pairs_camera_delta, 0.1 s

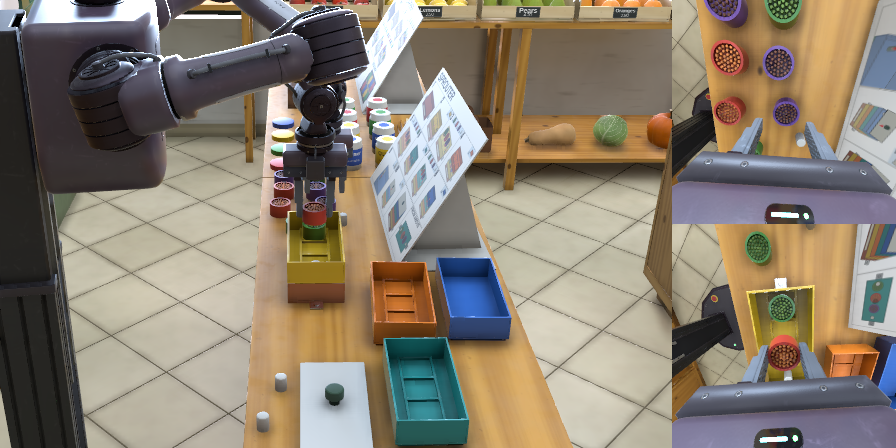R -39 -26 1626, -2 89 45, 100 0 5, 42. L -24 -78 1866, -2 89 45, 100 -1 5, 60. Base. Camera 840, 2 -89 -45

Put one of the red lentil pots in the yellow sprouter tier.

R: position x=+0 y=+6 z=+6 rotation rx=+0.3 ry=+0.1 rz=-0.1 grip=-10 | L: position x=+2 y=-2 z=+8 rotation rx=+0.3 ry=+0.1 rz=-0.1 | base forward=+0 left=+0 turn_left=+0.0
